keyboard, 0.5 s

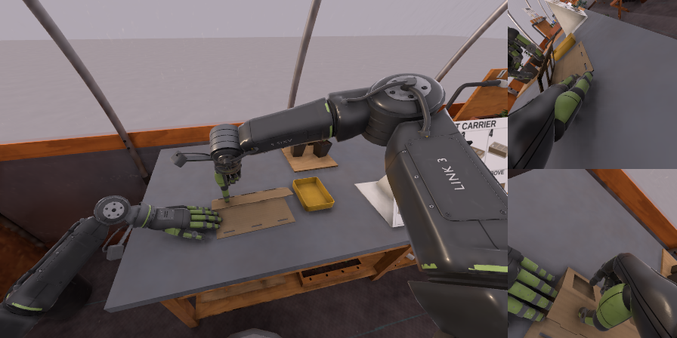R -86 400 370, 4 98 -17, -23 17 96, 24, tips 15 19 124, 15 73 125, 6 44 74, -10 40 66, -21 39 59. L -200 517 293, 18 98 9, -95 19 -23, 30, tips 55 -104 74, 27 -143 96, 4 -154 101, -18 -145 98, -39 -121 88. Base. Camera 1284, 0 64 77, 100 0 0

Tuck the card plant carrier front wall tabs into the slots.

R> d7 f39 s27 k6 l2 L> x15 index -1 0 0 ring 0 1 0
